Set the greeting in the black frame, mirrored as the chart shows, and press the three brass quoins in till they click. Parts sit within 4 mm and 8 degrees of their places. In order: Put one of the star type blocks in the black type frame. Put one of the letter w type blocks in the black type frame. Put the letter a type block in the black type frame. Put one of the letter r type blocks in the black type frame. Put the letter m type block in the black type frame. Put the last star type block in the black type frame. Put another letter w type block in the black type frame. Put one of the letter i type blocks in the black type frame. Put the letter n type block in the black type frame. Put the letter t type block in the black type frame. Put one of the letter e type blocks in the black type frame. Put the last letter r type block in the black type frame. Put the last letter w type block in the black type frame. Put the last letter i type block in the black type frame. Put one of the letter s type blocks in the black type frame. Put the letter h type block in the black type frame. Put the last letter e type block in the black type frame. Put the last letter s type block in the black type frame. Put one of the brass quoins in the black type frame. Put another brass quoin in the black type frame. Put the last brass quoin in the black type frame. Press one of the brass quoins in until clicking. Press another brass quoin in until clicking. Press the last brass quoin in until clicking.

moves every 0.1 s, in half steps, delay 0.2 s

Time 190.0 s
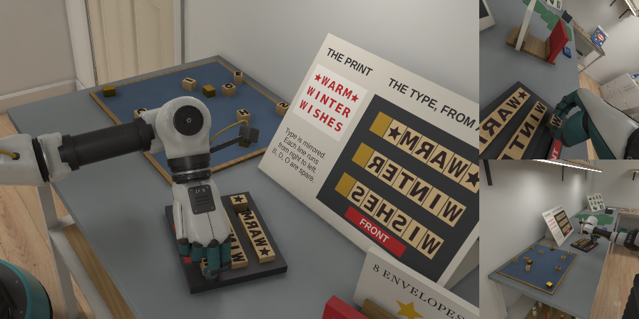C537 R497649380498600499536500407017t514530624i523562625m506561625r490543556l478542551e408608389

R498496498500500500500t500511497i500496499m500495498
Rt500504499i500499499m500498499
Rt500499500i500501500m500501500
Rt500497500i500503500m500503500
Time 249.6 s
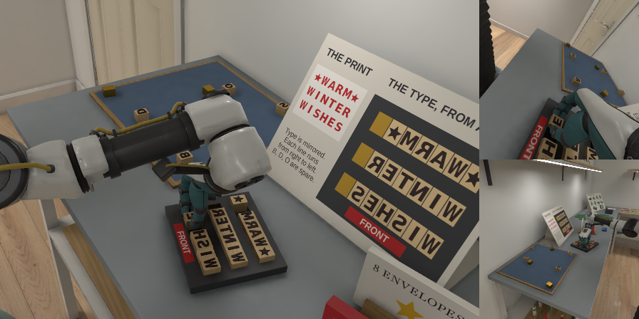C537 R488650408487599496469500595018t515529624i524562625m506562625r490543556l478542551e428598370

Ri500504500
Ri500504500m500504500
Ri500503500m500503500r500500503l500499501
Rr500500504l501497503
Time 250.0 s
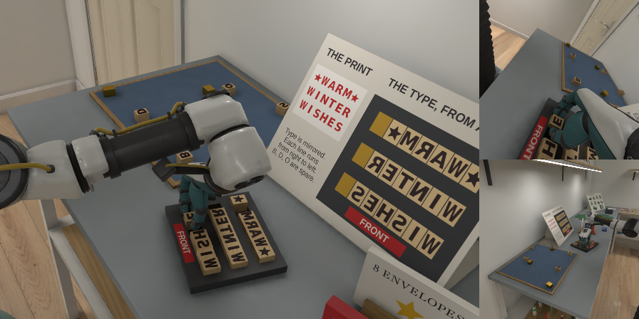C537 R488650408487599496469500595026t515525624i524566625m506566625r490543556l478542551e428598370

R496486500502500498500
R496470498501500494500
R498452498503512490500r500500502l500501504
R500442500503532488500r500497504l500501504
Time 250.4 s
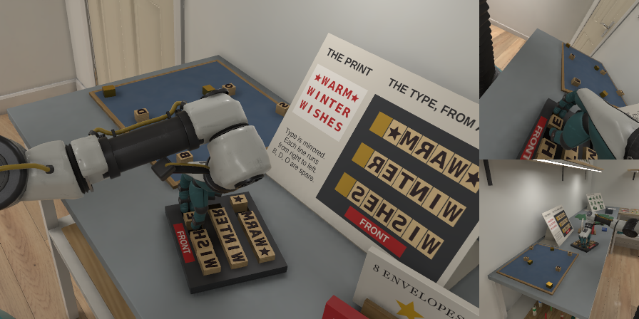C537 R488648408489599496469500595028t515525624i524568625m506568625r490543560l479539554e427598368

R500448502501554488500l500500504
R501464506501574488500r500499502
R503482510501582490500r500500502l500500502
R503492512501578494500r500500502
